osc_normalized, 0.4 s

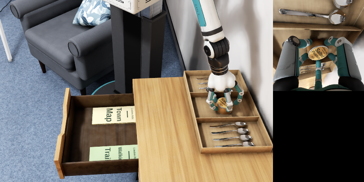R 118 656 176, -5 31 -95, 11 95 31, 66, tips 0 -42 146, 38 -12 146, 24 33 146, -24 32 147, -38 -13 147. Camera 957 931 1008, -54 -48 -69, -66 75 0

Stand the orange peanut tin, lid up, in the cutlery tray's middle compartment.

[0.002, -0.023, 0.336, 0.000, 0.000, 0.000, -0.26, 0.000, -0.086, 0.002, 0.087, -0.023, 0.001, 0.051, 0.078, 0.001, -0.054, 0.078, 0.001, -0.087, -0.023, 0.001]
